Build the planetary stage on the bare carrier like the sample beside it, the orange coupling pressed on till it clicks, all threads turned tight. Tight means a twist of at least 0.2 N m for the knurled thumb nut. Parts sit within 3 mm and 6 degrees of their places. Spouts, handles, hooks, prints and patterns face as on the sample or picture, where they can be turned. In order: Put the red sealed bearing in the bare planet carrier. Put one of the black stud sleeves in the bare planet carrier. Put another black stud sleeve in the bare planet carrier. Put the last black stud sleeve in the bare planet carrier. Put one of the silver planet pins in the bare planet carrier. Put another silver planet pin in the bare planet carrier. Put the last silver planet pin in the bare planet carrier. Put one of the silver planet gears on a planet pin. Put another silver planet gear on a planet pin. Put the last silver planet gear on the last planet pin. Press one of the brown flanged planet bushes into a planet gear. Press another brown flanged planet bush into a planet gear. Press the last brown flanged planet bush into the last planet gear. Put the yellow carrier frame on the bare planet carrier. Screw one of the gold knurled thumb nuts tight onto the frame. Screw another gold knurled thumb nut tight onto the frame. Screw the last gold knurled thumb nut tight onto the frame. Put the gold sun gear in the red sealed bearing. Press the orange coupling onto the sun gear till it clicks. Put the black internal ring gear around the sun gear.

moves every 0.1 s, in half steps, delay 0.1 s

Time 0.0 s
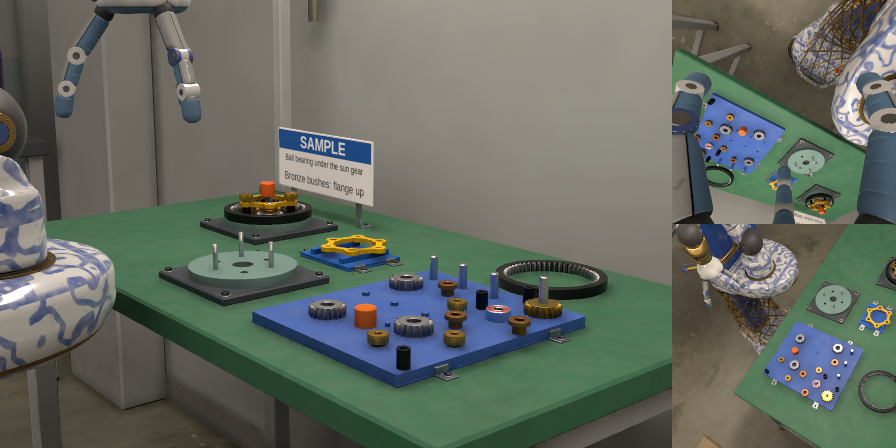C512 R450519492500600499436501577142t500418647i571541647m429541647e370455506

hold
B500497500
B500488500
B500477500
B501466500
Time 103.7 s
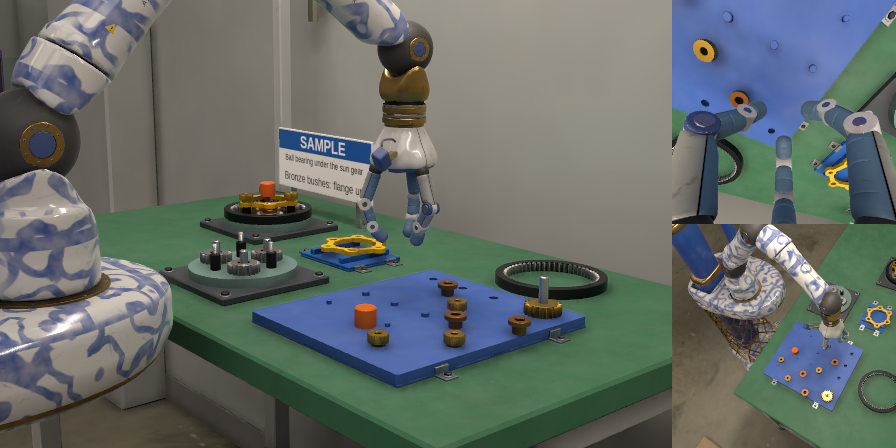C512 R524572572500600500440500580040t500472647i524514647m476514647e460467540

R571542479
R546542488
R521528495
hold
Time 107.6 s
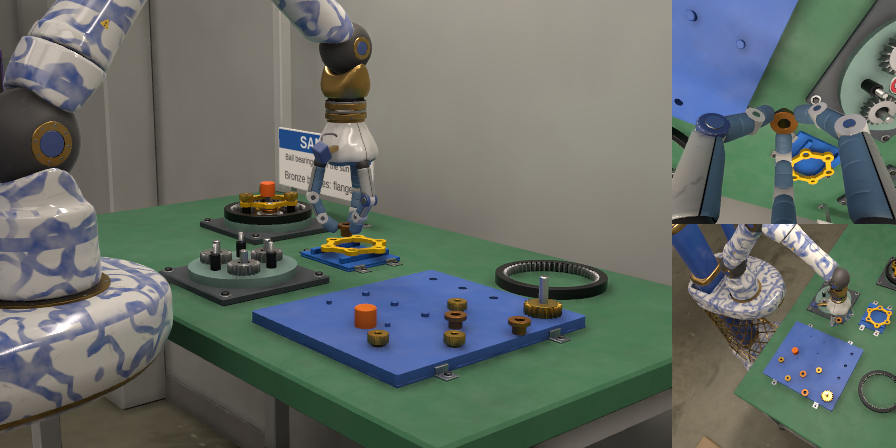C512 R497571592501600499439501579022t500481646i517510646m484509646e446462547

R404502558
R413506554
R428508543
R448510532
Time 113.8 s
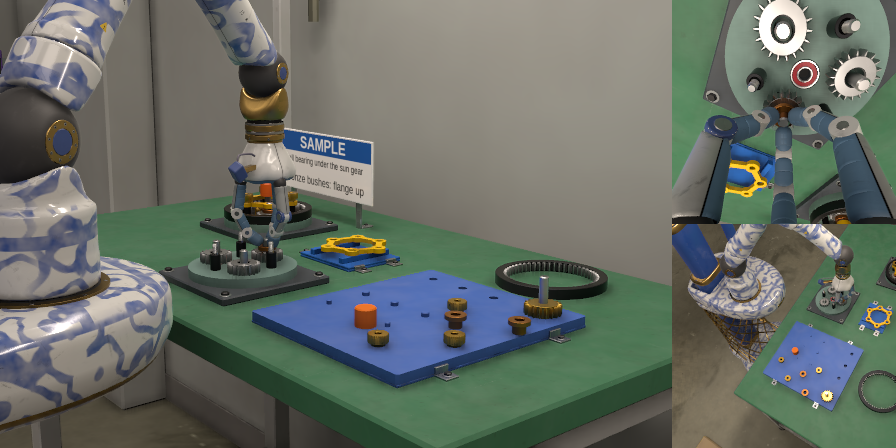C512 R472582608501600499439501579012t500486647i512507646m488506646e440465556

R500520498m498502502
R500524498i502502502
R500528498m498503502
R500530498i502502503
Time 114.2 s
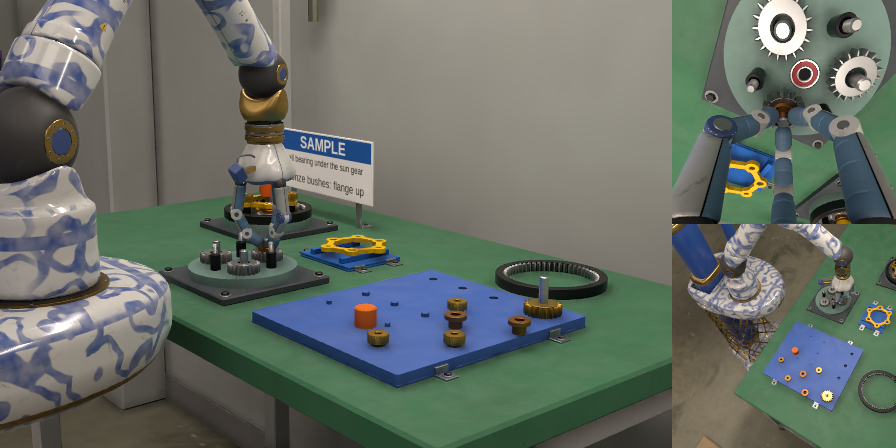C512 R472582608501600500439501579012t500486647i512506645m488506645e440465557

R502502502500500500500m498503503
R502502500t500501500i501502502m499502502
R500504500498500500500t500505498i496498498m505498498
Rt500509496i490495494m511493493
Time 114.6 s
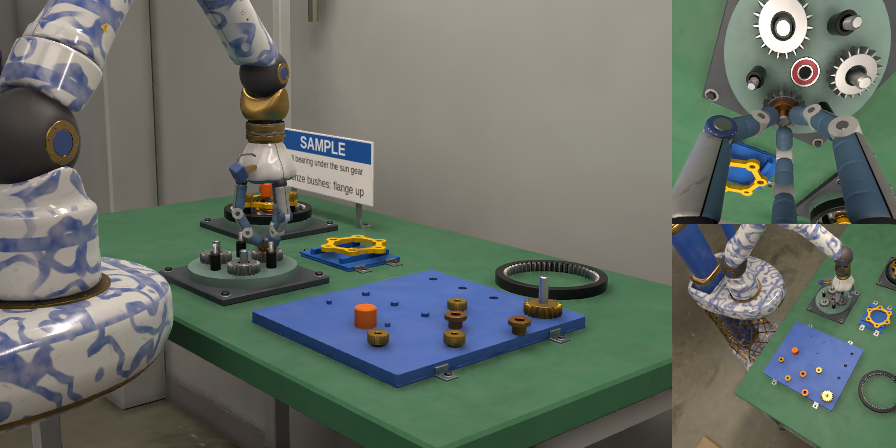C512 R472582608501600500439501579012t500486646i512507646m488507647e440465556

Rt500510495i490493493m511493492
Rt500506497i494496496m507495495
Rt500504498i496497498m502498499
Rt500502499i499498499m500500501
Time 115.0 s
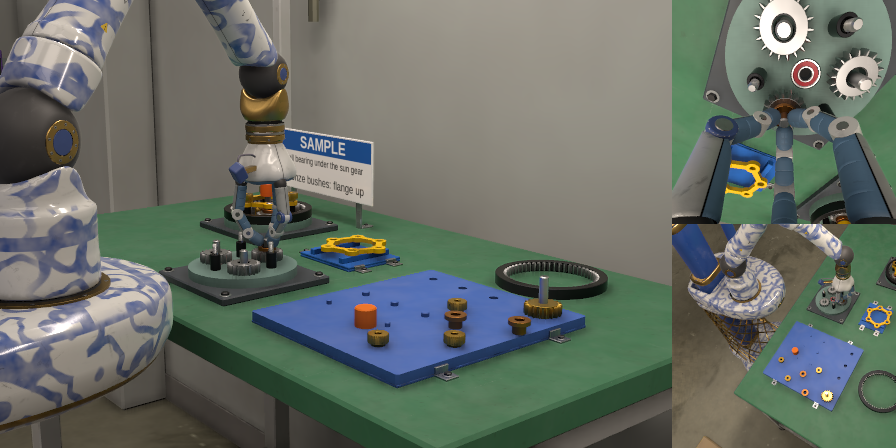C512 R472582608501600499439502579008t500487646i511507645m491506645e440465556

R498500498t500503499i497497499m501499500
R500476496t500501499i499499499m501499499
R503450492t500499500i500500499m500500499
R524438469i501501500
R550448442t500492501i508504501m492504501
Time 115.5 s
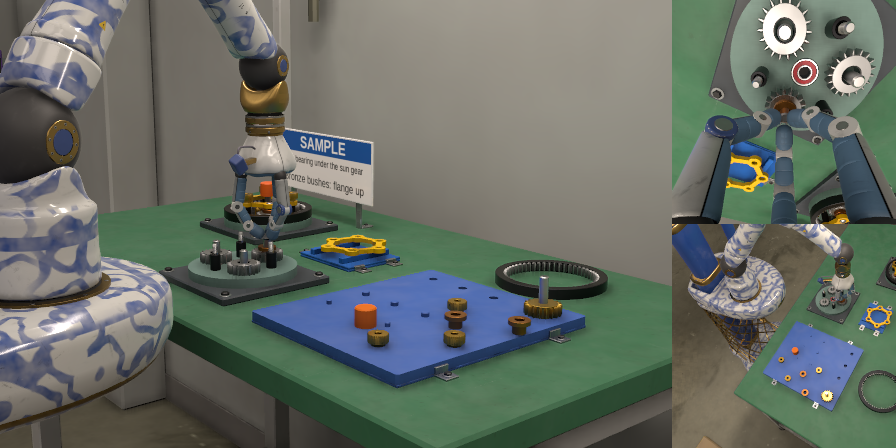C512 R472577608501600499439501579007t500488645i510506644m491506644e439463554

R568464422t500486501i513507502m487508502
R573476414500500502500m487507502
R574486412t500492500
R575492413t500497500i503502500
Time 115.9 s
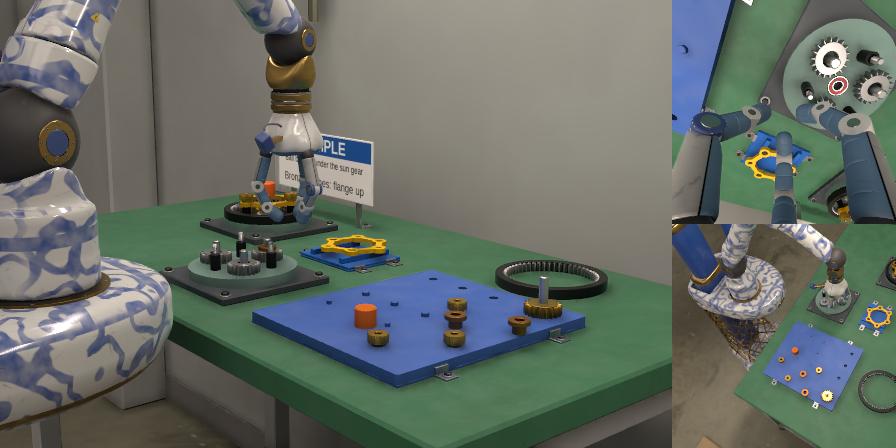C512 R484569593500600499439501579032t500475646i521512646m480512646e441458544

R576498411i502501500
R574500411
R574502411
R574506413
